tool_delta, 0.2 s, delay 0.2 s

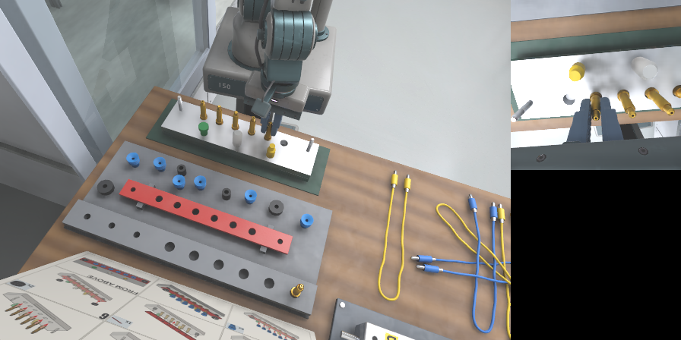R 78 527 431, 0 100 0, -95 0 31, 11. Camera 588, 8 85 52, 100 -9 0

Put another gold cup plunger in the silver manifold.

R500500500500500500513
